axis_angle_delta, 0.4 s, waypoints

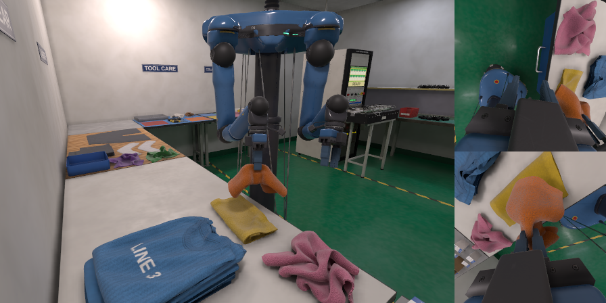R 399 -52 969, 22 0 -98, -96 -17 -22, 13. L 377 215 981, 32 -12 -94, 53 -80 28, 45. Base. Camera 1220 -73 1278, -95 -11 -29, -11 99 -1

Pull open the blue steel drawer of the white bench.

right position: 0.0 -0.1 0.0; rotation: -0.13 -0.02 0.99 0.2; gripper: 0.7
left position: 0.8 -0.2 -3.0; gripper: 4.6
base: 0.0 0.0 0.0
